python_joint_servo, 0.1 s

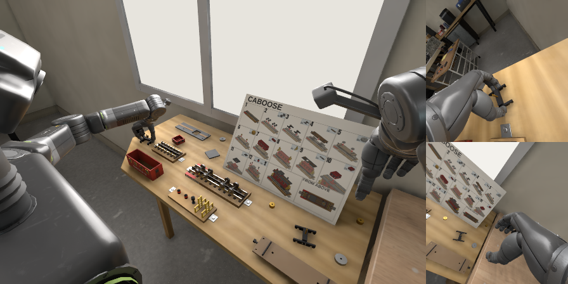R joints 111 70 -71 111 84 -93 40, 443 -330 298, 0 0 -100, 100 0 0, 62, tips 15 9 124, 21 85 126, 4 86 125, -12 86 122, -28 88 109. L joints 70 53 -66 73 42 -108 116, 512 506 15, 0 0 -100, 24 -97 0, 44, tips 15 -17 124, 24 -76 125, 7 -76 125, -10 -41 58, -21 -40 52. Torso joints 263. Base. Camera 53 -312 586, 62 54 -56, 64 -77 -3
right.servo_j([1.940, 1.224, -1.238, 1.945, 1.469, -1.620, 0.698])
right.gripper.move(0.062)
right.move_thumb(0.015, 0.009, 0.124)
right.move_index(0.021, 0.085, 0.126)
right.move_middle(0.004, 0.086, 0.125)
right.move_ring(-0.012, 0.086, 0.122)
right.move_little(-0.028, 0.088, 0.109)
left.servo_j([1.228, 0.925, -1.160, 1.282, 0.741, -1.892, 2.017])
left.gripper.move(0.044)
left.move_thumb(0.015, -0.017, 0.124)
left.move_index(0.024, -0.076, 0.125)
left.move_middle(0.007, -0.076, 0.125)
left.move_ring(-0.010, -0.041, 0.058)
left.move_little(-0.021, -0.040, 0.052)
torso.move(0.263)
base.move(0.000, 0.000, 0.000)

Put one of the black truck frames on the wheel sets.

right.move_thumb(0.015, 0.008, 0.124)
right.move_middle(0.004, 0.085, 0.125)
left.servo_j([1.234, 0.925, -1.158, 1.285, 0.742, -1.900, 2.015])
left.gripper.move(0.029)
left.move_thumb(0.016, -0.030, 0.122)
left.move_index(0.023, -0.069, 0.124)
left.move_middle(0.006, -0.069, 0.124)
left.move_ring(-0.010, -0.041, 0.057)
left.move_little(-0.021, -0.041, 0.051)
